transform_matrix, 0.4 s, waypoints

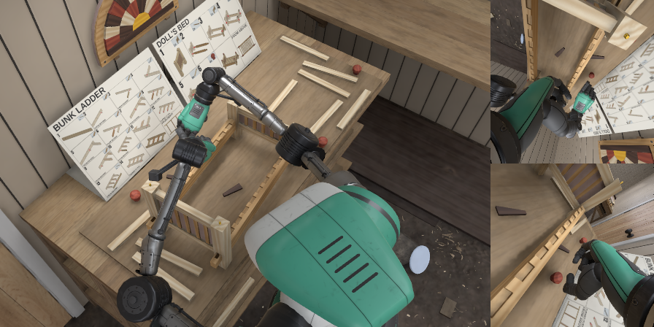R 653 -294 113, 25 6 -97, -18 98 1, 12, tips 17 27 107, 18 66 107, 7 43 74, -10 40 66, -22 39 59. L 556 -171 309, 80 -54 -25, 40 18 90, 16, tips 17 -25 106, 17 -69 108, 7 -44 74, -10 -40 66, -21 -39 60. Base. Camera -33 391 1320, 33 -47 -82, -82 -57 0
right matrix: -0.950 -0.183 0.253 0.653 -0.174 0.983 0.055 -0.294 -0.259 0.009 -0.966 0.113; gripper: 0.012; thumb: 0.017 0.027 0.107; index: 0.018 0.066 0.107; middle: 0.007 0.043 0.074; ring: -0.010 0.040 0.066; little: -0.022 0.039 0.059
left matrix: 0.445 0.400 0.802 0.556 0.819 0.180 -0.544 -0.171 -0.362 0.899 -0.248 0.309; gripper: 0.016; thumb: 0.017 -0.025 0.106; index: 0.017 -0.069 0.108; middle: 0.007 -0.044 0.074; ring: -0.010 -0.040 0.066; little: -0.021 -0.039 0.060
base: 0.000 0.000 0.000

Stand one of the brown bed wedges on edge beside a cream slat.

right matrix: -0.950 -0.183 0.254 0.651 -0.174 0.983 0.056 -0.294 -0.260 0.009 -0.966 0.114; gripper: 0.013; thumb: 0.017 0.027 0.106; index: 0.018 0.067 0.107; ring: -0.009 0.040 0.066; little: -0.021 0.039 0.059
left matrix: 0.446 0.398 0.802 0.553 0.819 0.179 -0.544 -0.171 -0.360 0.900 -0.246 0.310; thumb: 0.017 -0.025 0.107; middle: 0.007 -0.044 0.075; ring: -0.010 -0.041 0.065
base: -0.030 -0.030 0.166
